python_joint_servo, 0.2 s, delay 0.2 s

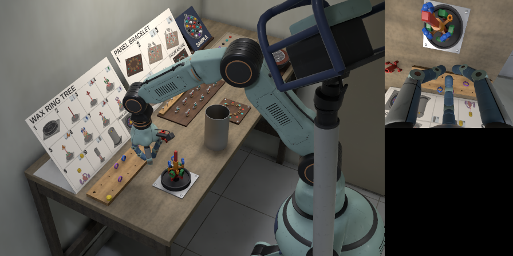R joints -8 26 90 -4 58 -54, 495 57 106, -7 -5 -100, 43 90 -8, 16, tips 0 -16 146, 14 8 147, -13 8 147. Torso joints 228. Base. Camera -63 1022 1186, 29 -70 -65, -92 -39 1
arm.servo_j([-0.134, 0.462, 1.578, -0.078, 1.011, -0.945])
arm.gripper.move(0.016)
arm.move_thumb(0.000, -0.016, 0.146)
arm.move_index(0.014, 0.008, 0.147)
arm.move_middle(-0.013, 0.008, 0.147)
torso.move(0.228)
base.move(0.000, 0.000, 0.000)

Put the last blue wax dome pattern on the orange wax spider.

arm.servo_j([-0.086, 0.576, 1.412, -0.046, 1.017, -0.253])
arm.move_middle(-0.014, 0.008, 0.147)
